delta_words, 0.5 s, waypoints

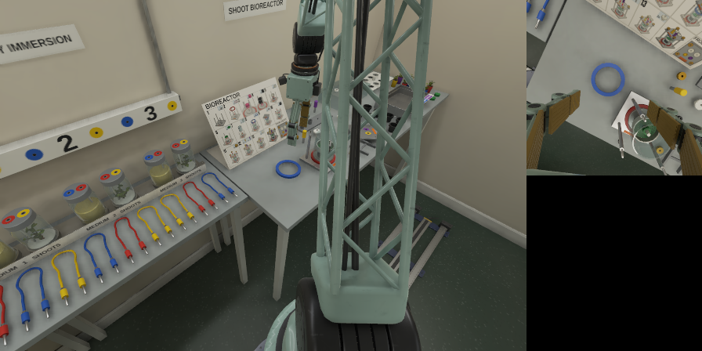R 140 543 814, 2 100 1, 42 -1 91, 130. Base. Camera 738, 0 69 72, 100 0 0

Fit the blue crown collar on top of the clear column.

R left 29 down 91 near 11 tipleft 1 B500499500
